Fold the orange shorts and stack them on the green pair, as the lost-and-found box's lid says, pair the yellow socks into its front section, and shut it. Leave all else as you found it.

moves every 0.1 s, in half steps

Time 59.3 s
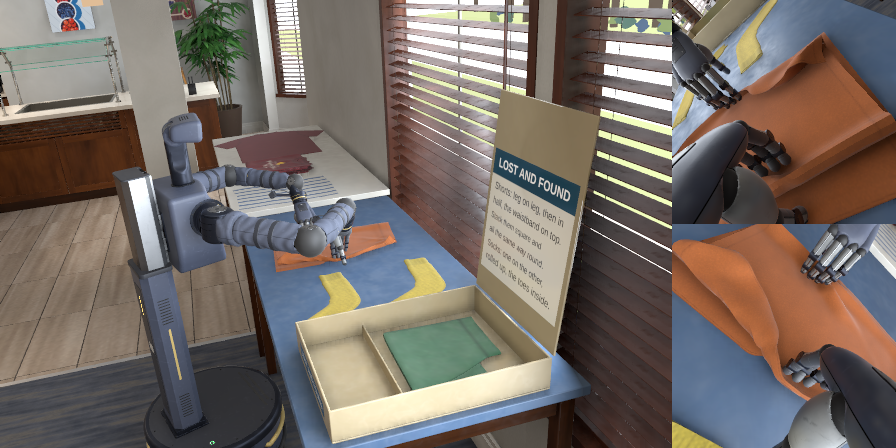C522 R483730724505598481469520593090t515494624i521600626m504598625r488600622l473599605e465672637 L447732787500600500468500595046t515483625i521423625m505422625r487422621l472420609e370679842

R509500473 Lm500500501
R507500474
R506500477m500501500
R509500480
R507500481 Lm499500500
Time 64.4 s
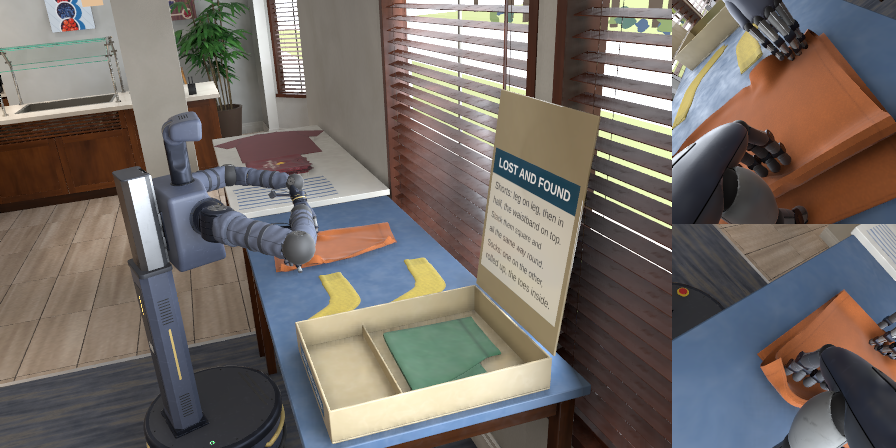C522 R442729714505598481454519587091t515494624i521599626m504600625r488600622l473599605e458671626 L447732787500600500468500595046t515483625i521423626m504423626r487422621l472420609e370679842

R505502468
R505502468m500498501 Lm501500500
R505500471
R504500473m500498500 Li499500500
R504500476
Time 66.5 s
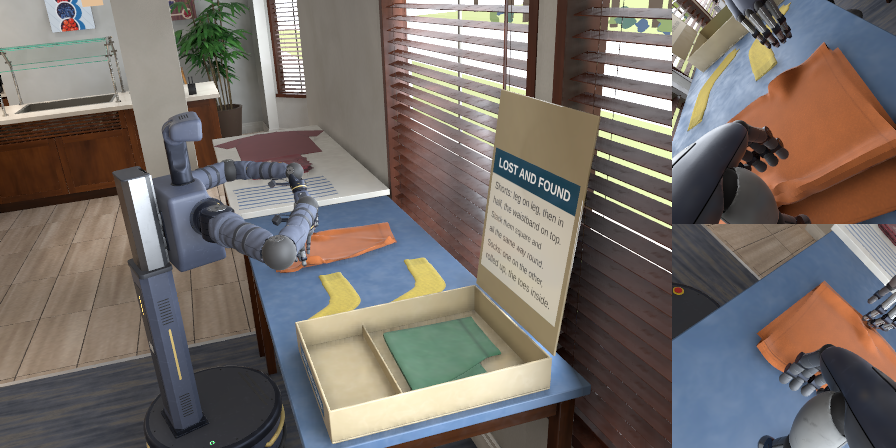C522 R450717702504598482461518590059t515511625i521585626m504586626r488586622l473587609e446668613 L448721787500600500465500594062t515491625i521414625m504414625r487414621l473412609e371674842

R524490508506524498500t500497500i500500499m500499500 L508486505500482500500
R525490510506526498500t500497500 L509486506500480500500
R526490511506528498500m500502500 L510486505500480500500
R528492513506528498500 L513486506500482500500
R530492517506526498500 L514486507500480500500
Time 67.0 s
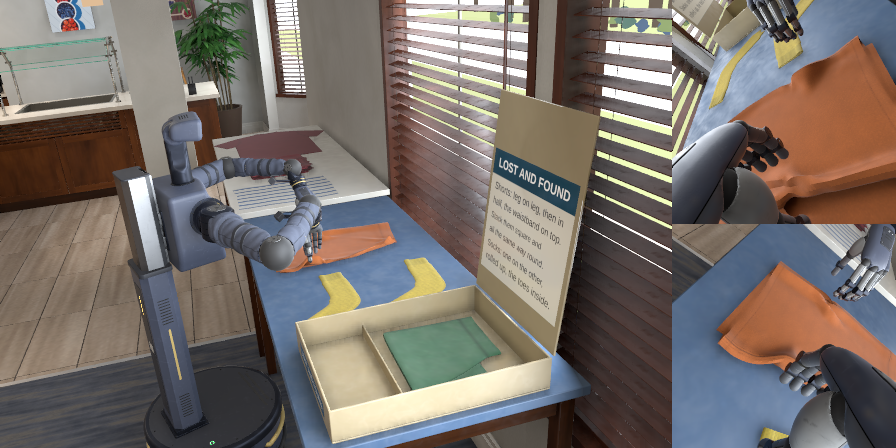C522 R458715706501599488488512599061t515509625i521585625m504585625r488586622l473588609e444668612 L452717789500600500447500585062t515491625i521414625m504414625r487414621l473412609e370671843

R530492517506526498500 L515488509500478500500e498480504
R529492519506528498500 L516490511500480500500
R527494520505530497500 L516488511500480500500
R529496522505530497500 L516490511500478500500
R529496522506528498500 L518492510502478499500
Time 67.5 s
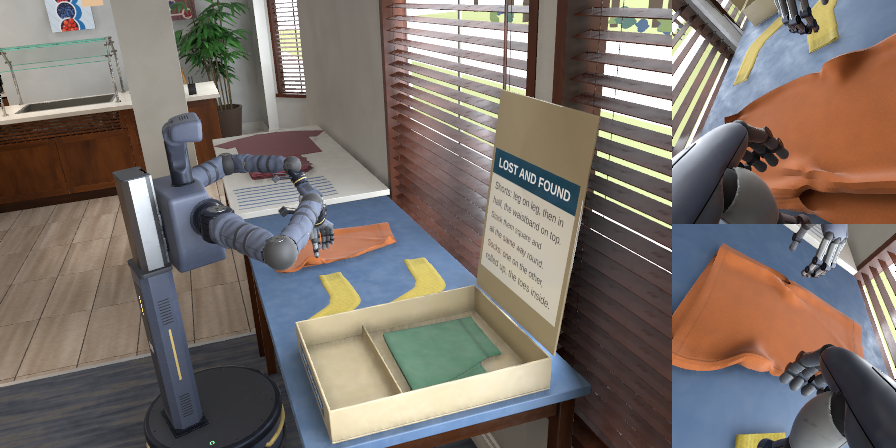C522 R466713711500600493516507598062t515509625i521585625m504585625r488586622l473588609e447668614 L456714792499600500431500572062t515491625i521414625m504414625r487414621l473412609e369667843

R527496523506530498500 L518492510502478499500
R524496523506530498500 L518494510500478500500
R523498521508530497500 L519496507499478498500
R521498522508530497500e512494511 L519496507499478498500e501496497
R518498524506530498500 L516496506500478500500e507486496
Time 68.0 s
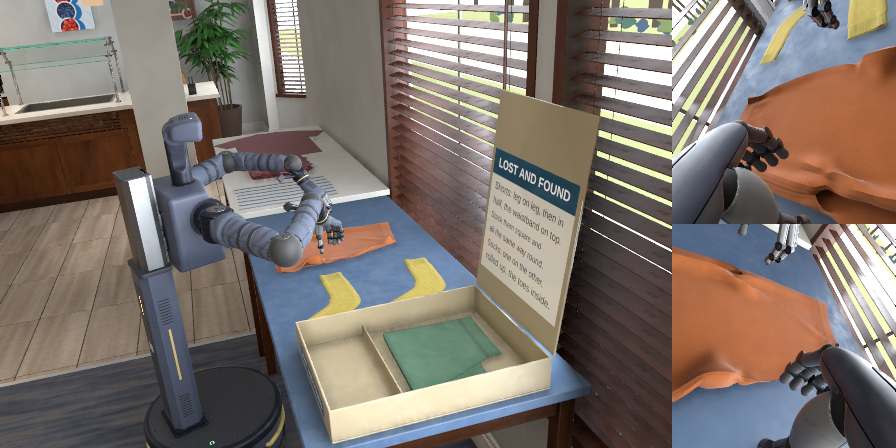C522 R473712718500600499543501590062t515509625i521585625m504585625r488586622l473588609e450668617 L461712794500600499417500556062t515491625i521414625m504414625r487414621l473412609e370665843

R517498522504530500500 L515498505500478500500e508482495
R514502522503530501500 L515500505500478500500e508488495
R514502525503528501500 L516500502497478499500e508490495
R512500526504528502500 L516500502496480500500
R513500527504530502500 L513500501496480500500
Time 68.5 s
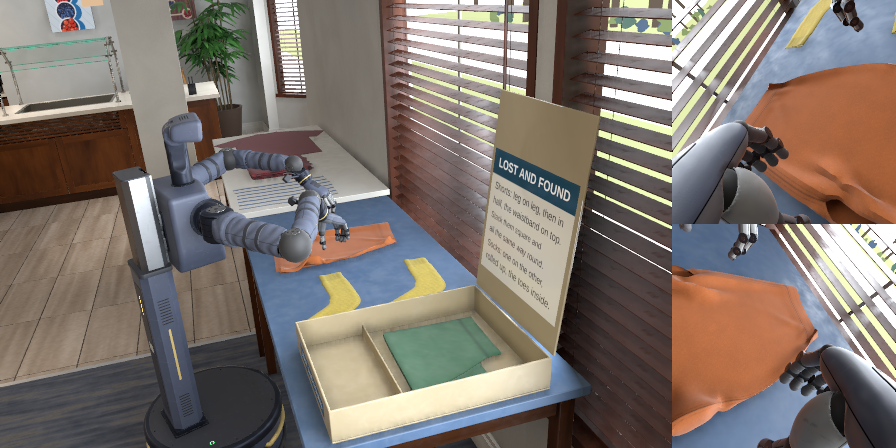C522 R477712725498600503567499574062t515509625i521585625m504585625r488586622l473588609e456668623 L466712794500600497407501538062t515491625i521414625m504414625r487414621l473412609e372661841

R511502528503528501500 L513502501497480499500
R510502530503526501500 L514502500497480499500
R508502528503526501500 L513502499496480500500
R507502529503526501500e525496539 L512502500496482500500
R504502528503526501500e524496541 L512502500497482499500
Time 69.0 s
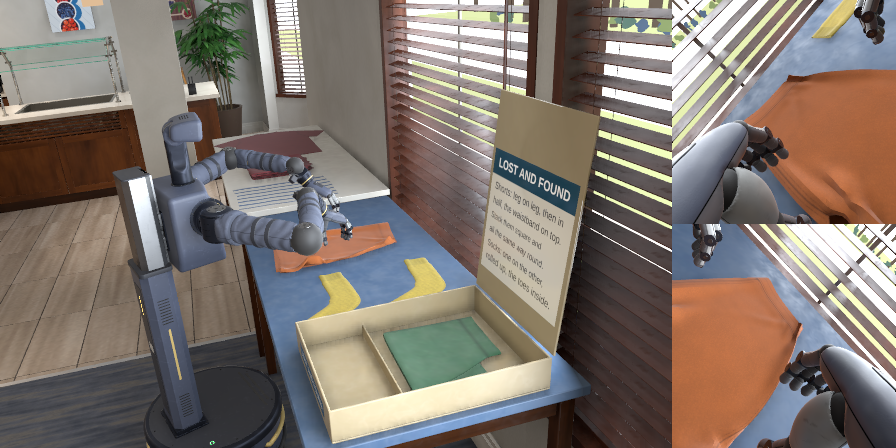C522 R480713733498600506584498555062t515509625i521585625m504585625r488586622l473588609e464669634 L469713794500600494402501520062t515491625i521414625m504414625r487414621l473412609e374660840

R504502528503524501500e523498542 L511502498497482499500
R506504527502522503500e520498542 L511504498498484501500
R505504526504522502500 L511504498498484501500
R502504525503522501500 L509504496497486499500
R501504523501520502500 L509504496497486499500
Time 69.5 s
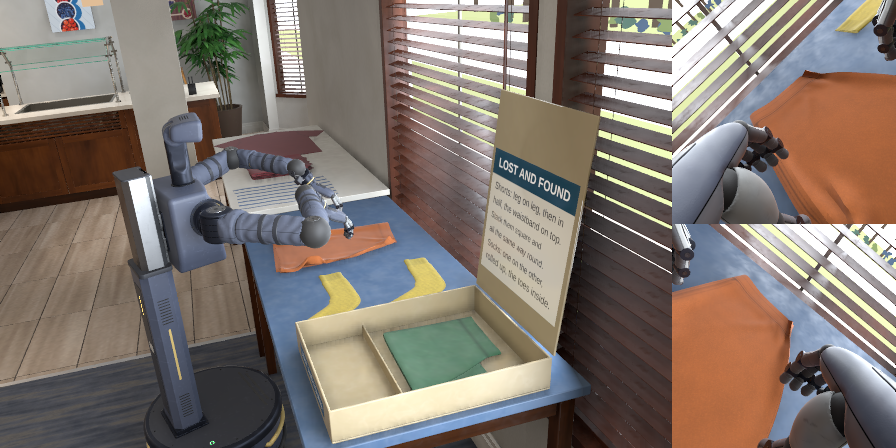C522 R481714740498600509594498535062t515509625i521585625m504585625r488586622l473588609e469668645 L472714793501600491400502504062t515491625i521414625m504414625r487414621l473412609e377660838

R501504523501518502500 L508506497498486501500
R501504521502516499500 L508504497498488501500
R500502512 L505502497
R498500504500502500500
hold
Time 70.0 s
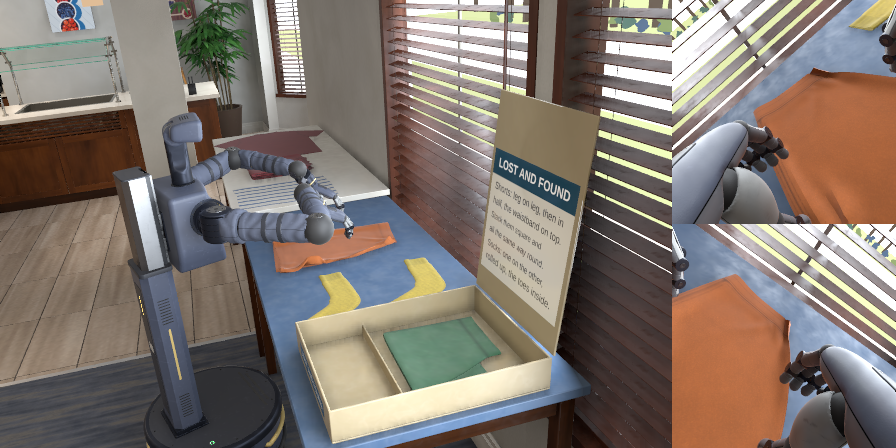C522 R481715744499599510596498526062t515509625i521585625m504585625r488586622l473588609e471669652 L474715793501600490400501497062t515491625i521414625m504414625r487414621l473412609e379660837

hold
R498518504 L495520503e495500503
R495538508 L493540504
R497550507 L495548503
R499550503 L498550501
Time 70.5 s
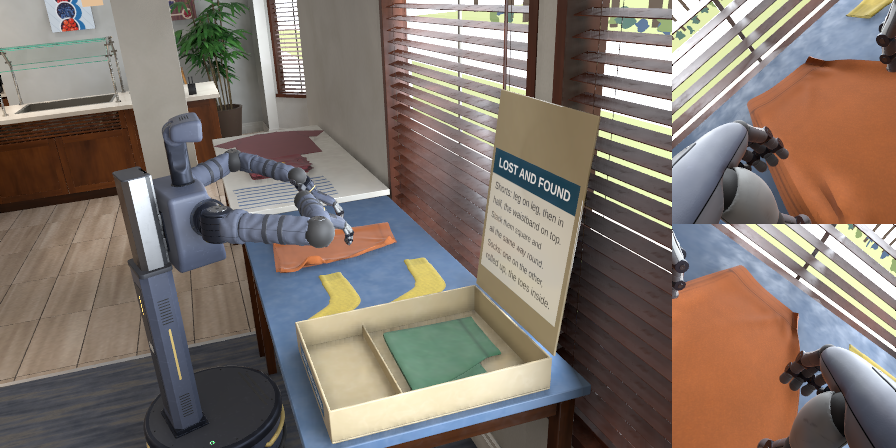C522 R480723745499600510596499526062t515509625i521585625m504585625r488586622l473588609e472672654 L473723794501600490400501498062t515491625i521414625m504414625r487414621l473412609e378662838

R500544500 L500544500
R499538498 L500536500
R499528498 L500528500
R500520500 L500520500
R500514500 L500514500
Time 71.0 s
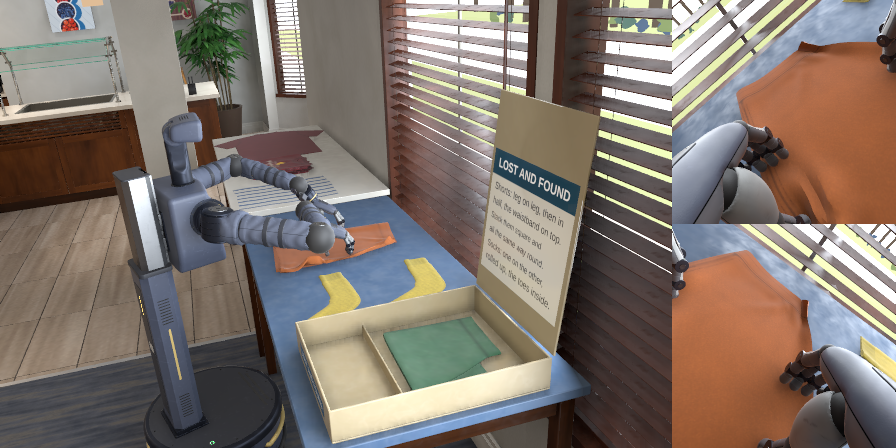C522 R480731745499600510596498526062t515509625i521585625m504585625r488586622l473588609e471677654 L473731793501600490400501498062t515491625i521414625m504414625r488414621l473412609e379667837

R498510501 L498510501
R500506500 L498508501
R500506500 L500506500t499501499
L500506500
hold
Rm500500501 Lm500501501
hold
Rt500504500i500495501m500496501r500496500l500496500 Lt499495500i500505500m500504500r500504500l500504500
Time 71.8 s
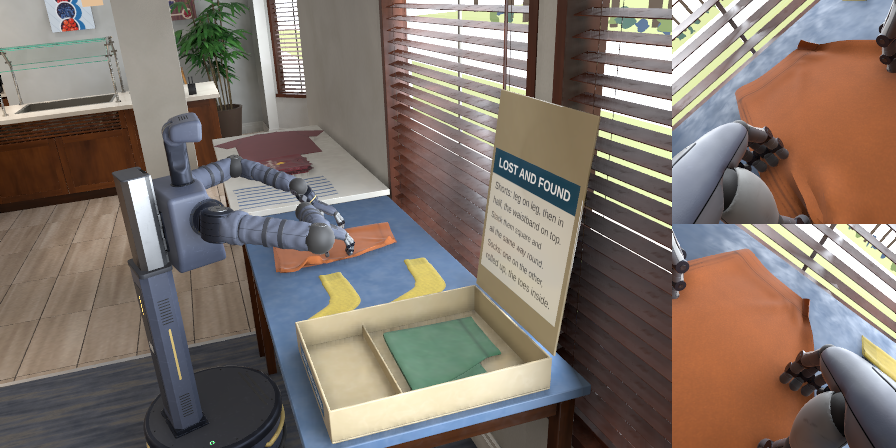C522 R480732745499599510596498526062t515508625i521585625m504585625r488586622l473588609e471678654 L473732793502600490400502497063t515492624i521414625m504414625r487414621l473412609e379668837

Ri500494501m500495500r500495500 Lt500494500i500506500m500505500r500505500
Rt500504500m500495500r500495500l500496500 Lm500505500r500505500l500504500
Rt500504500i500495500m500495500r500495500l500496500 Lt500495500i500505500m500505500r500505500l500504500
Rt500504500i500495500m500495500r500495500l500496500 Lt500495500i500505500m500505500r500505500l500504500
Rt500504500i500495500m500495500r500495500l500496500 Lm500505500r500505500l500504500
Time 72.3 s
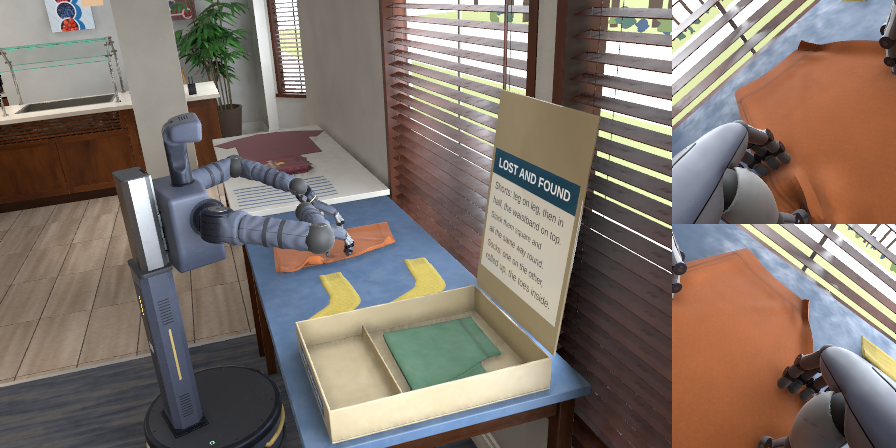C522 R481732745499599510596498526053t515511625i521578626m504581625r488578622l473581609e471678654 L473732793502600490400502498050t515486624i521422625m504420625r488421621l473419609e379668837

Rt500504500i500494500m500495500r500495500l500496500 Lt500496500i500505500m500505500r500505500l500504500
Rt500505500i500494500m500495500r500495500l500496500 Lt500496500i500504500m500505500r500505500l500504500
Rt500505500i500493500m500495500r500495500l500496500 Lt500496500i500504500r500505500l500504500
Rt500505500i500493500m500495500r500495500l500496500 Lt500495500i500504500m500504500r500505500l500504500
Rt500505500i500493500m500495500r500495500l500496500 Li500504500m500504500r500505500l500504500
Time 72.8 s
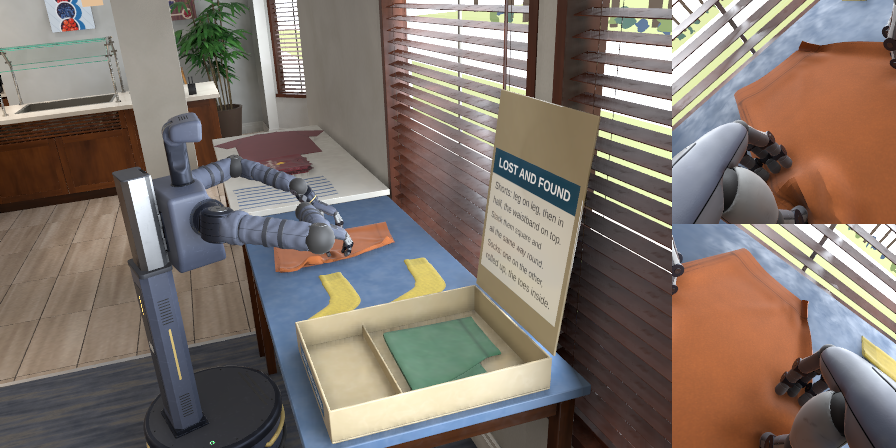C522 R481732745499599510596498526042t515515625i521568626m504576625r488571622l473575609e471678654 L473732793502600490400502498042t516483624i521428625m504425625r488427622l473425609e379668837

Rt500506500i500493500m500495500r500495500l500496500 Lt499495500i500504500m500504500r500505500l500504500
Rt500506500i500493500m500495500r500495500l500495500 Li500504500m500504500r500505500l500504500
Rt500506500i500492500m500495500r500495500l500495500 Lt500495500i500504500m500504500r500505500l500505500
Rt500507500i500492499m500495500r500495500l500495500 Lt500495500i500504500m500504500r500505500l500505500
Rt500507500i500492499m500494500r500495500l500495500 Lt500494500i500505500m500504500r500505500l500505500
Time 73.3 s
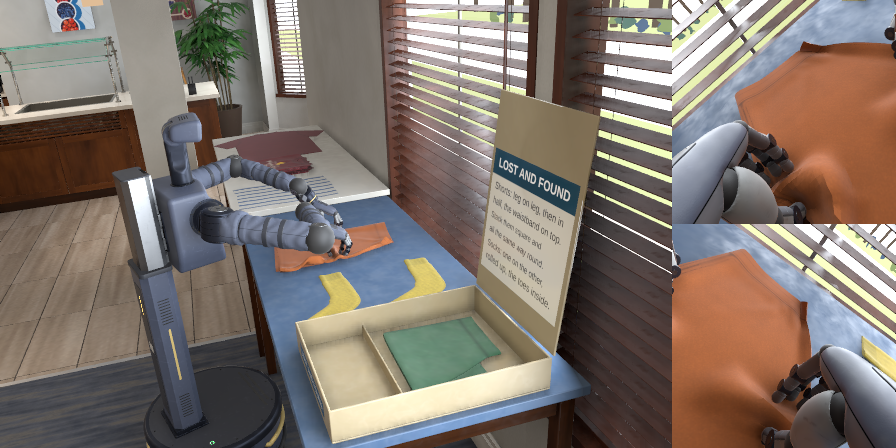C522 R480732745499599510596498526029t515520625i521558626m504570626r488563622l472568609e471678654 L473732793502600490400501498033t515480625i521433625m504429625r488435622l472432609e379668837

Rt500508499i500492499r500495500l500495500 Lt500494500i500505500m500504500r500505500l500505500
Rt500508500m500494500r500495500l500494500 Lt500494500i500505500m500504500r500505500l500506500
Rt500508499i500494499m500494500r500494500l500494500 Lt500493500i500505500m500504501r500506500l500506500
Rt500508500i500494499m500494500r500494500l500494500 Lt499493499i500505500m500504500r500506500l500506500
Rt499509499m500494499r500494500l500494500 Lt499492499i500506500m500505500r500506500l500506500
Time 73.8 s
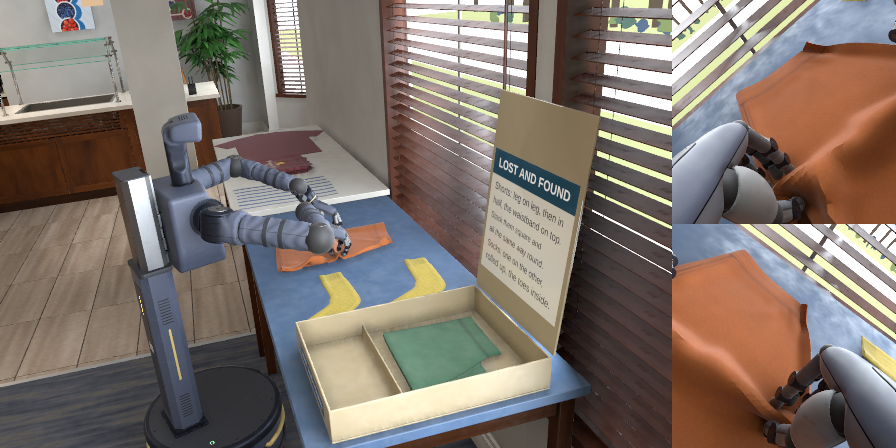C522 R480732745499599510596498526016t516526625i521550626m504564626r488555622l472559610e471677654 L473732793502600490400501498022t515474625i521440626m504433626r487442622l472441610e379668837

Rt499504499m500494499r500494499l500494500 Lt500493500i500506500m500506500r500506500l500506500
Ri500499500m500494500r500494499l500494500 Lt500494500i500507500r500506499l500506500
Rm500495500r500495499l501494500 Lt500493499i500507499m500506499r500506499l501506500
Rm500495500 Lt500496499i500508498m500506499r500506499
Rm500494500 Li500508498m500506499r500504500
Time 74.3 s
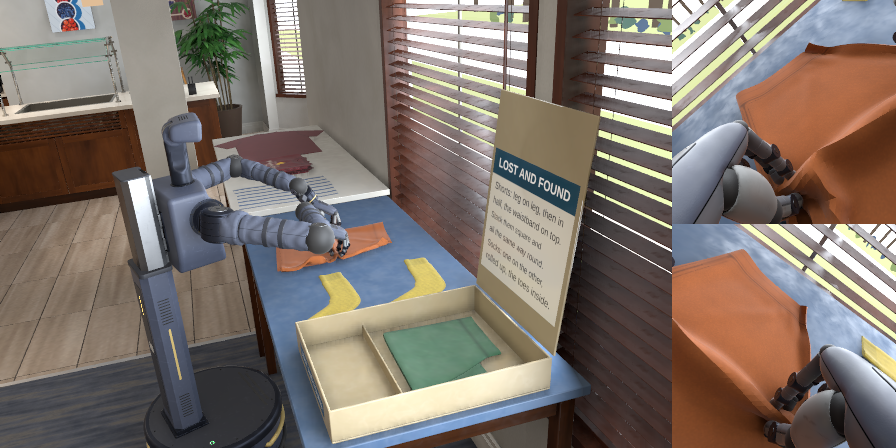C522 R481732745499599510596498526012t515526625i521549625m504557626r487549622l472550610e471677654 L473732793502600490400502498012t515470625i522447626m504439625r487450622l472450610e379668837

Ri500499500m500494500 Lm500505500
Rt500506499m500499499 Lm500505500
Rt501522494i499490496m500495497r500499500 Li499502499m500505500
Rt503537486i498483492m500491495 Lm500504499
Rt505546478i497477488m501488494 Lt501479494i498510496m500505497
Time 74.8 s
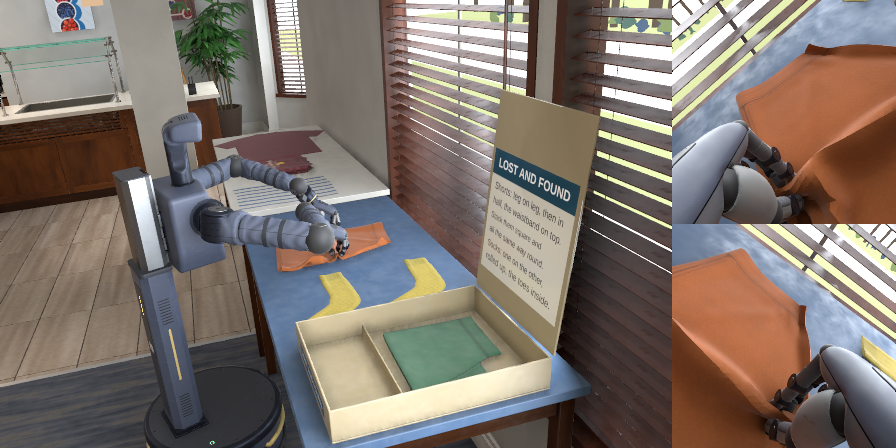C522 R480732745499599510596498526007t515528625i521548625m504553625r487548622l473549610e471678654 L473732793502600490400502498011t515472625i522449626m504443626r487453622l473451610e379668837

Lt503464486i498518492m500509495
Lt505455477i497524488m501511494
Rt506542478i497477487m499490495
Lt506457477i498524487
Rm500489495 Li497524487m500507497
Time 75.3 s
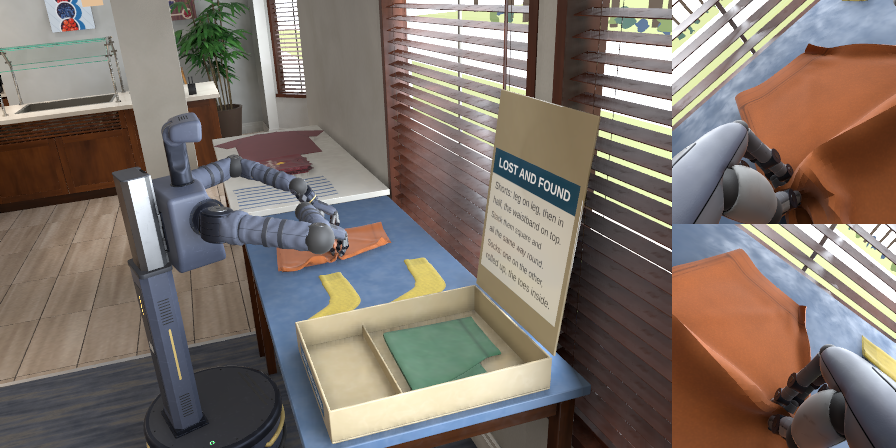C522 R480732745499599510596498526002t514533624i521549625m503551624r487549622l473549610e471678654 L473732793502600490400501498002t515467625i521451625m505448623r487451622l473451610e379668837

hold
Rt507542478 Lm500508497
Lt505457477
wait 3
Lm499508496
hold
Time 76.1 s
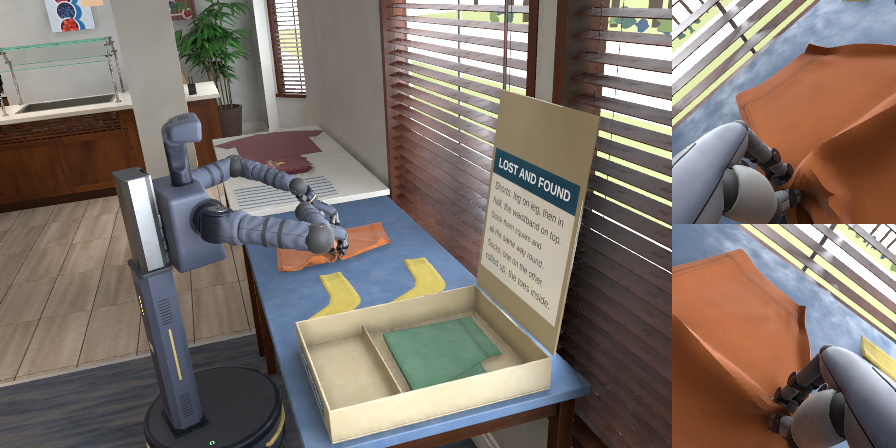C522 R480732745499599510596498526002t514533624i521549625m504551624r487549622l473549610e471678654 L473732793502600490400501497002t515466625i521451625m505449623r487451622l473451610e379668837

hold
hold
hold
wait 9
R502502499e501490502 L501502502
R502496499e501488502 L501496502
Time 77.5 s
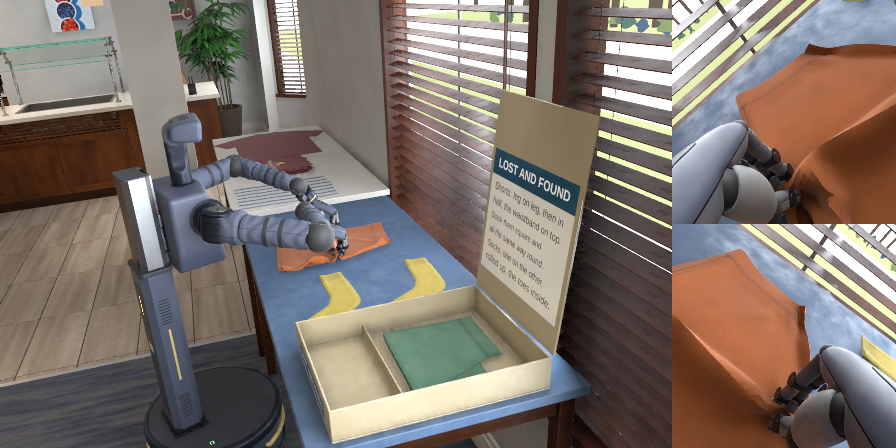C522 R480732745499599510596498526002t514533624i521549625m504551625r487549622l473549610e472677654 L473732793501600490400501498002t515466625i521451625m504449623r487451622l473451610e379668837

R502488499 L501488502
R500480500 L500478500
R500470500 L500470500e500480500
R500462500 L500462500e497474499
R500454500 L500456500e494472502
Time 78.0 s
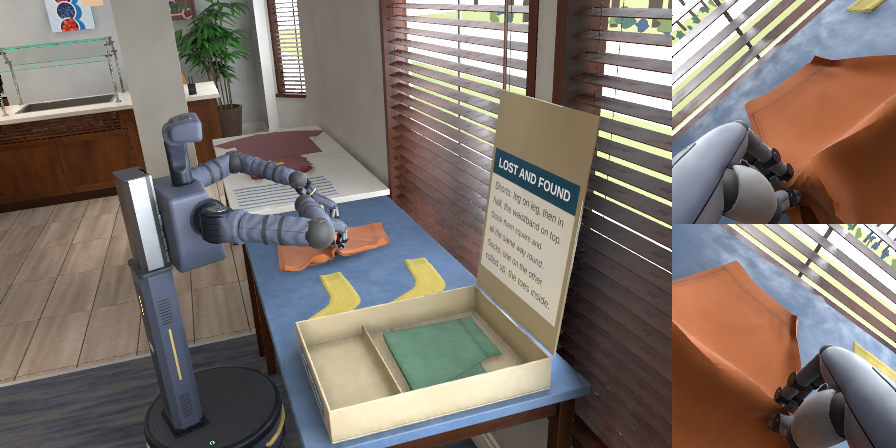C522 R480725745499600510596498526002t514534624i521550625m504551625r487548622l473549610e472673654 L473725794501600490400501497001t515466625i521450625m504449623r487452622l473451610e379664838

R499450498 L499450498
R500442500 L500442500
R497446499 L497446499
R500446500 L500446500
R501450502 L500450500
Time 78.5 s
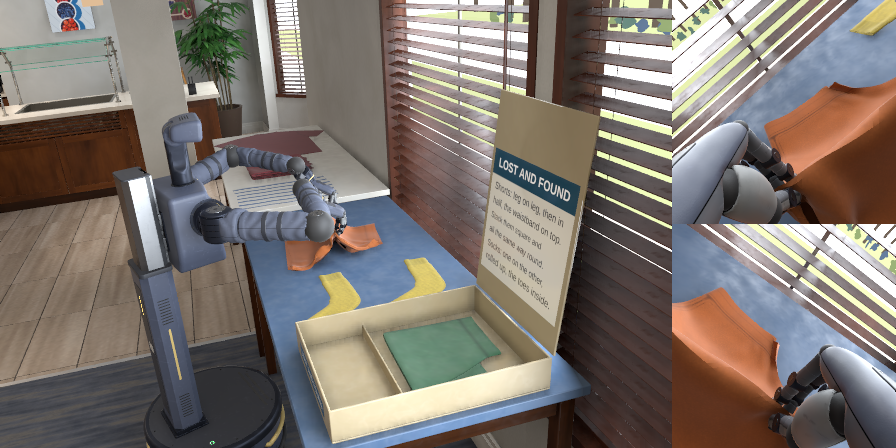C522 R480709745499599510596498526002t514534624i521550625m504551625r487548622l473549610e472668654 L473710793501600490400501497001t515466625i521450625m503449623r487452622l473451610e378657838

R500458500 L500458500
R500466500 L500466500
R500480500 L500480500
hold
hold
hold
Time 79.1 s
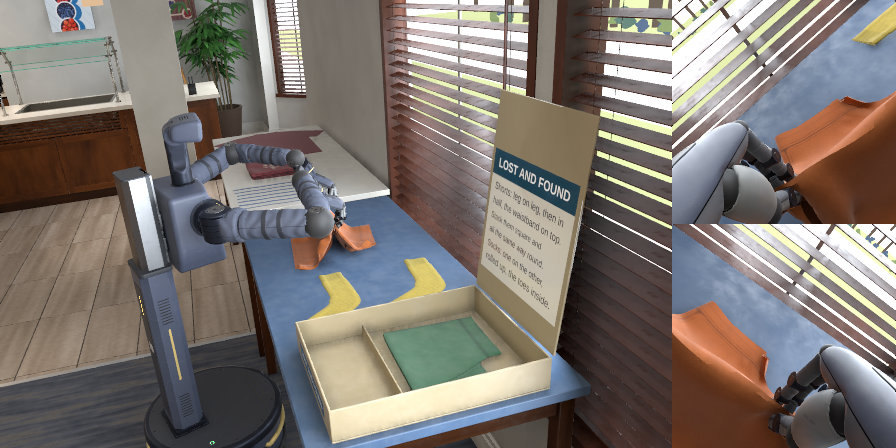C522 R480703745499600510596498526002t514534624i521550625m504551625r487548622l473549610e472665654 L473704794501600490400501497001t515466625i521450625m503449623r487452622l473451610e377654837

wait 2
R500498500 L500496500
R499486498 L500486500
R497472499 L500472500e498480497
R497464499e499478506 L498462501
R500458500e498472501 L497456499
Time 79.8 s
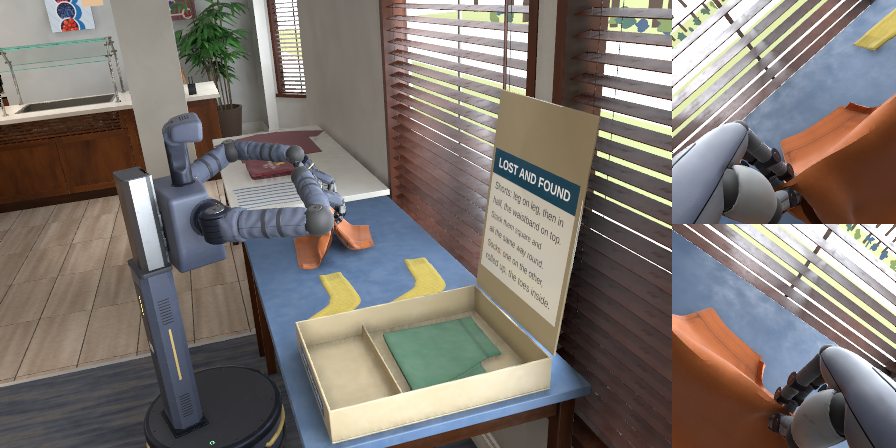C522 R480698745499599510596498526002t514534624i521550625m504551625r487548622l473549610e472662654 L473698794501600490400501498001t515466625i521450625m503449623r487452622l473451610e377651837

R500452500e498474501 L500454500
R500448500e499480503 L500450500499498498500
R500446500500498500500 L497446499
R500446500499498498500 L497444499502498499500
R500444500501498497500 L497444499
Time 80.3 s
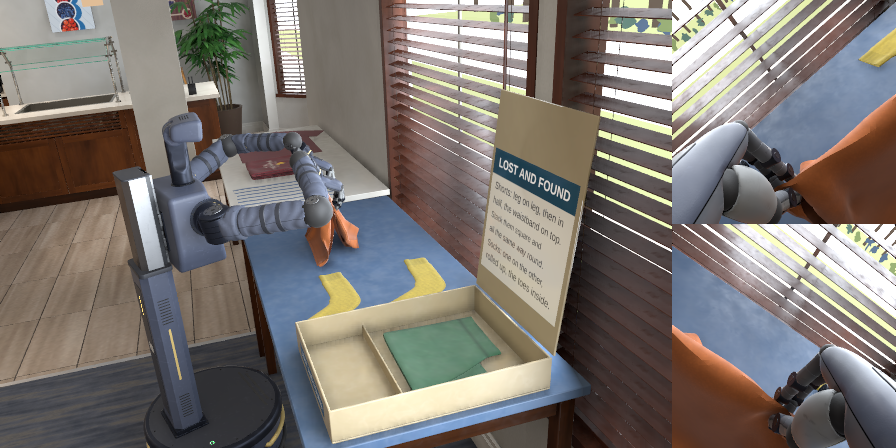C522 R481684745499600510596498527002t514534624i521550625m504552625r487548622l473549610e471656656 L473685794502600490400502496001t515466625i521450625m503449623r487452622l473451610e376645835

R500446500 L497444499501498497500
R501446502501498497500 L497448499
R502448503501496497500 L495450503501496497500t506457477
R504450509501492497500 L493450507501492497500
R507452515500490496500 L490450511501490497500e483470496
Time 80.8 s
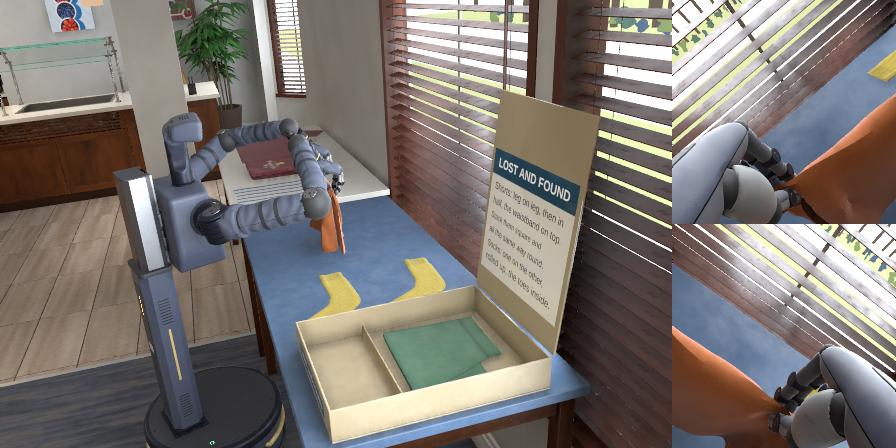C522 R481670746501599511595495531002t514534624i521550625m504552625r487548622l473549610e471650658 L472670794505599491400505492001t515466625i521450625m503449624r487452622l473451610e375639834

R510454520501488494500 L488454515501488494500
R511454524503484493500e496478512 L486456519503484493500
R511458528503482493500 L482458521503482493500
R513462532503482493500 L482460521503482493500
R516464535503480493500 L482464524503482493500
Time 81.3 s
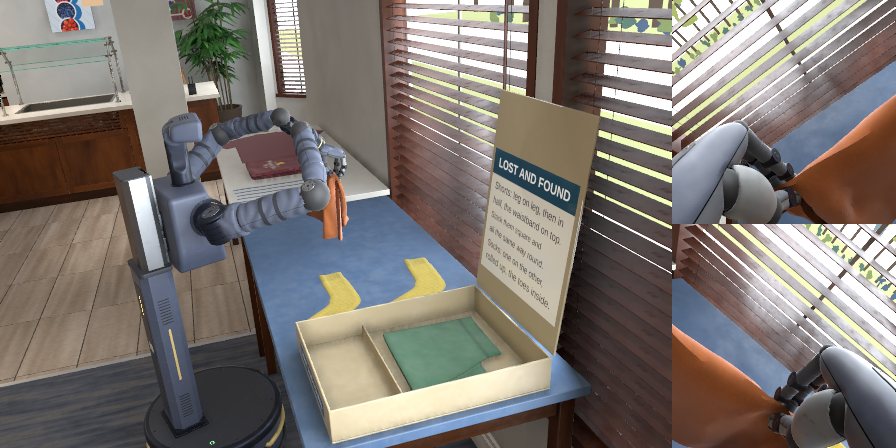C522 R485658753505599512589490545002t515534624i521550626m504552625r487548622l473549610e471646663 L468658799512599494403511478001t515466625i522450626m503449624r487452622l473451610e369632834

R516468535505480492500 L482468524503480493500t506457477
R514472536505480492500 L484472523503480493500
R514476536505480492500 L484474520503480493500m501509496
R511478536503482493500 L484478520503482493500
R511482531503484493500 L485482517504482495500
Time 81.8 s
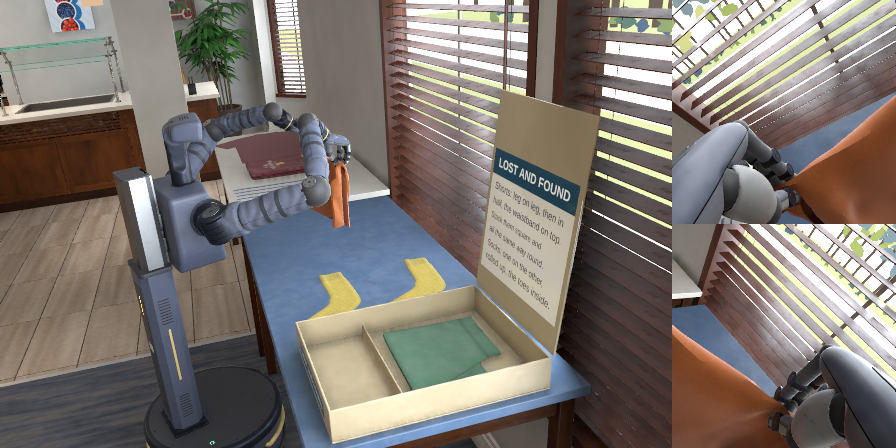C522 R489651764509598517578483560002t515534624i521550626m504552625r487548622l473549610e471645669 L464651806520598500410518461001t515465625i522450626m503448624r487452622l473451610e363628835

R508486528504484495500 L488486515504484495500e487482494
R509490521504488495500 L490488511503488498500
R505492511503494498500 L493492504502494499500
hold
hold
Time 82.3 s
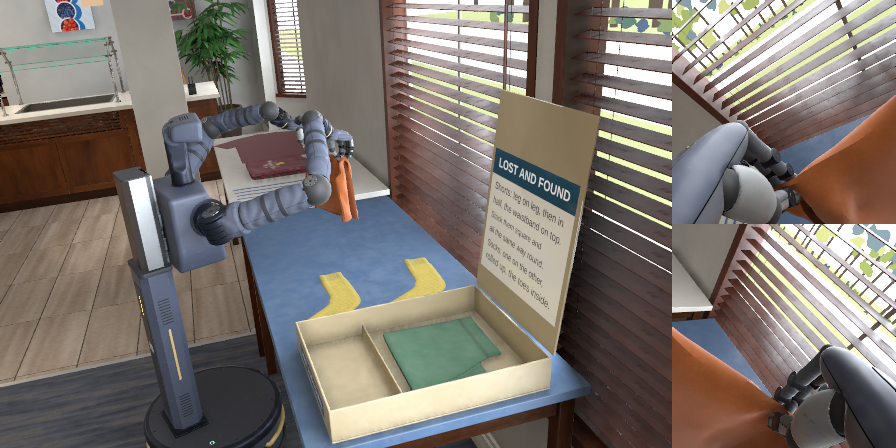C522 R491648769510597520572479566002t515535624i521551626m504552625r487548622l473549610e471645671 L462649808522598504414521453001t514465624i522450626m503448624r487452622l473451610e361626834

hold
hold
hold
hold
R499498498 L499498498
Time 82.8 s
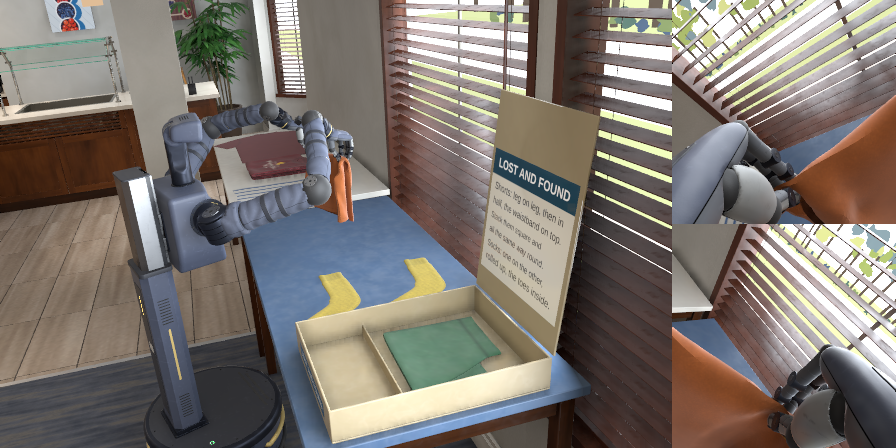C522 R491648769510597520572479566002t515535624i521551626m504552625r487548622l473549610e471645671 L462649808522598504414521453001t514465624i522450626m503448624r487452622l473451610e361626834

hold
hold
hold
hold
hold
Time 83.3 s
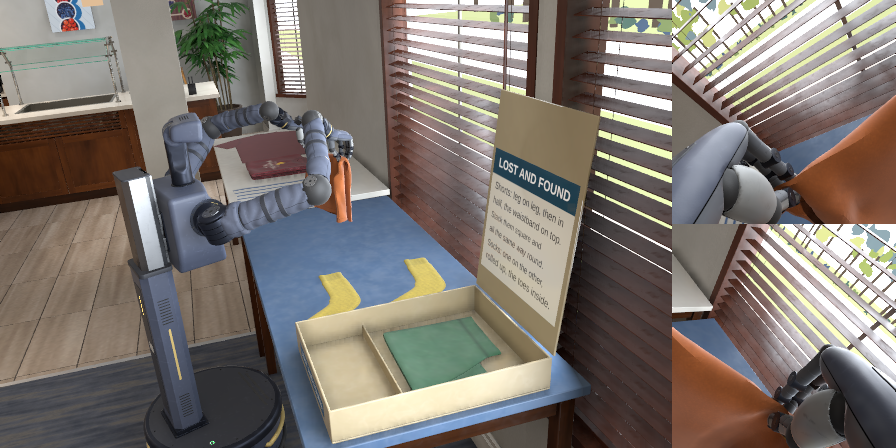C522 R491648769510597520572479566002t515535624i521551626m504552625r487548622l473549610e471645671 L462649808522598503414521453001t514465624i522450626m503448624r487452622l473451610e361626834

hold
hold
hold
hold
hold
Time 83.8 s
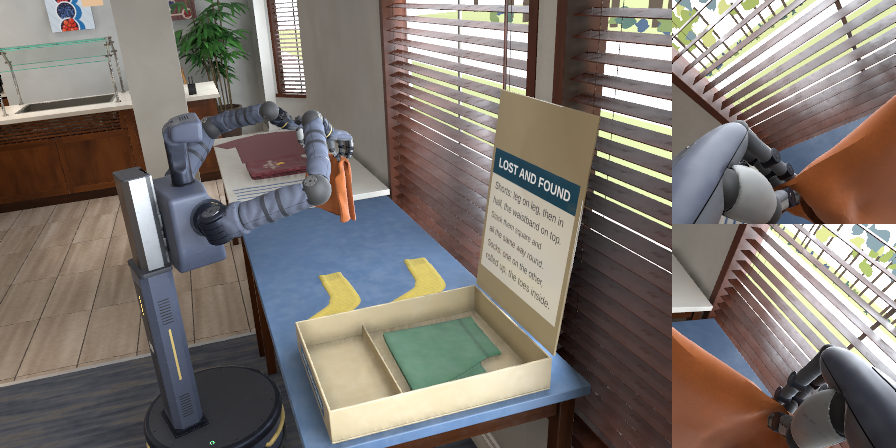C522 R491648769510597520572479566002t515535624i521551626m504552625r487548622l473549610e471645671 L462649808522598504414521453001t514465624i522450626m503448624r487452622l473451610e361626834

hold
hold
hold
hold
hold
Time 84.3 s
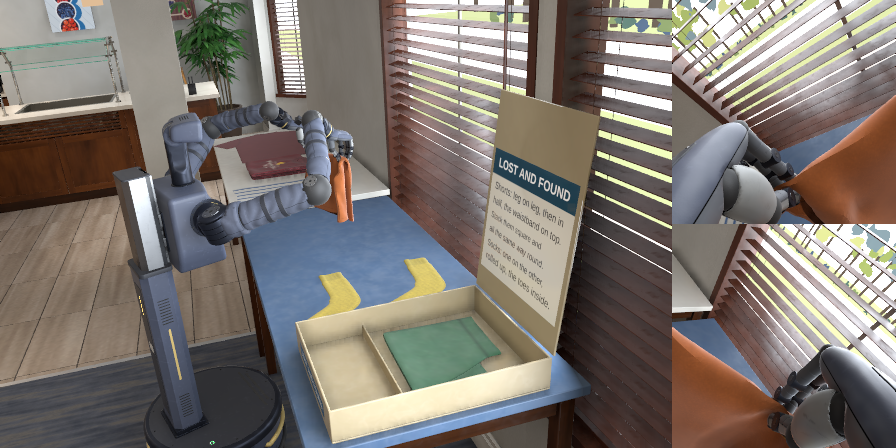C522 R491648769510597520572479566002t515535624i521551626m504552625r487548622l473549610e471645671 L462649808522598503414521453001t514465624i522450626m503448624r487452622l473451610e361626834

hold
hold
hold
hold
hold
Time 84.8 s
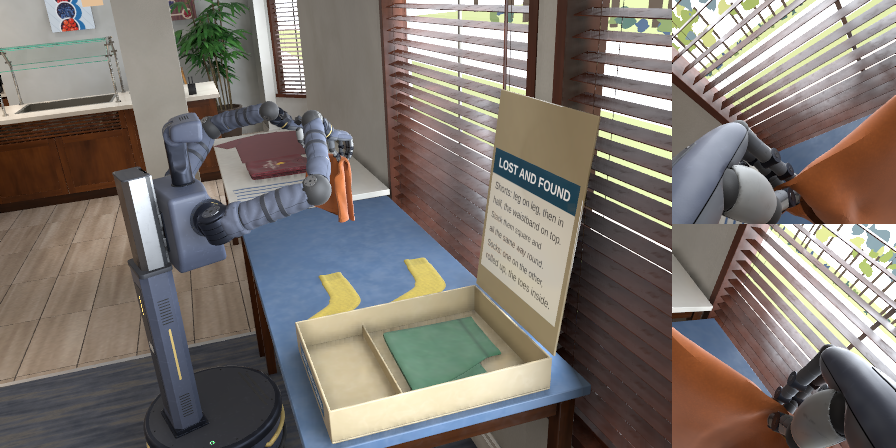C522 R491648769510597520572479566002t515535624i521551626m504552625r487548622l473549610e471645671 L462649808522598503414521453001t514465624i522450626m503448624r487452622l473451610e361626834

hold
hold
hold
hold
hold
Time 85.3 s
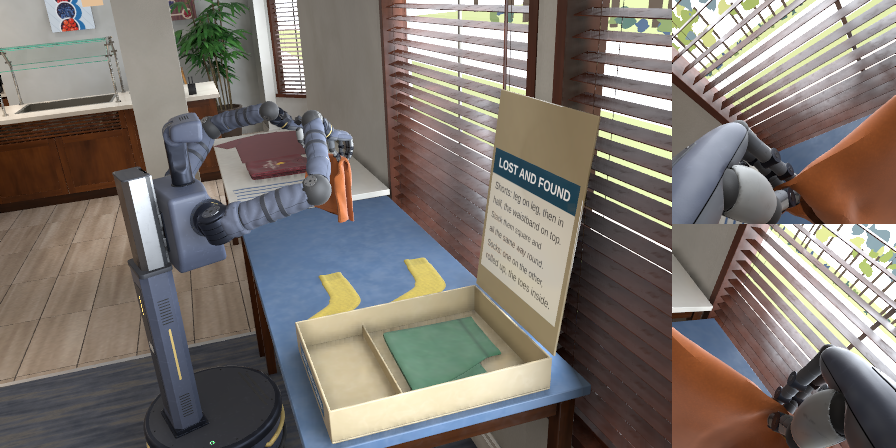C522 R491648769510597520572479566002t515535624i521551626m504552625r487548622l473549610e471645671 L462649808522598503414521453001t514465624i522450626m503448624r487452622l473451610e361626834

hold
hold
hold
B500500502
B500500508
B500500517
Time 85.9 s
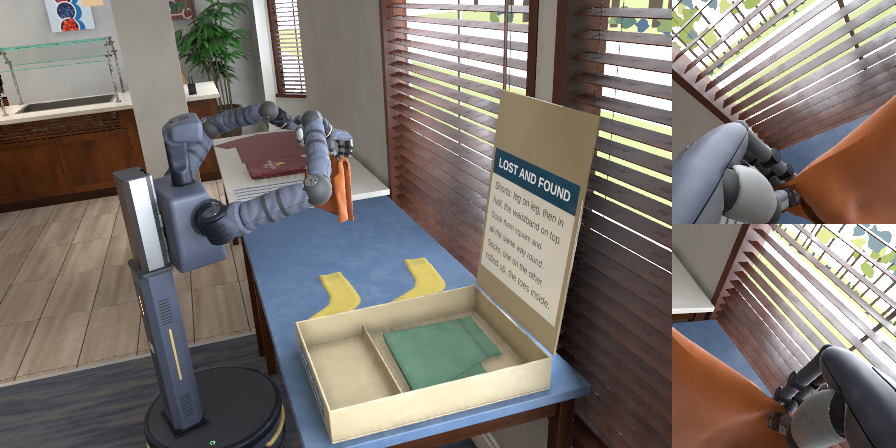C522 R490648771510597520571479567001t515535624i521551626m504552625r487548622l473549610e472645672 L461649810522598504415521452001t514465624i522450626m503448624r487452622l473451610e360626834

B500500526
R495498503499498498500 B500500533
L497498502 B500500539
R498498501 L497498502 B500500546
B500500552
